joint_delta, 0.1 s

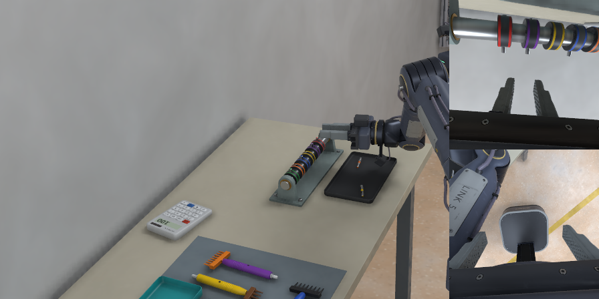R joints -31 30 2 85 -18 77 38, 444 -34 250, 0 0 -100, 0 -100 0, 110. L joints -20 75 -9 71 -112 83 -40, 688 200 121, 62 78 -1, -78 62 -1, 28. Torso joints 539. Camera -886 1056 1032, 83 -30 -47, -38 -92 -9

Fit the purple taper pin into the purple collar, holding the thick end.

R501501500500500499500500 L526491551505464531485500
